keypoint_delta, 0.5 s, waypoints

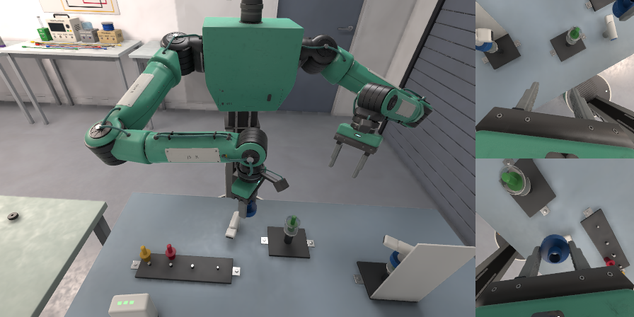R 41 524 443, 0 100 -1, -49 -1 -87, 51. L 323 444 527, -23 94 -26, -75 0 66, 60. Camera 676, 1 62 79, 100 -2 0

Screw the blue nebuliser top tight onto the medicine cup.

R603488499487499496513500506 L500500500
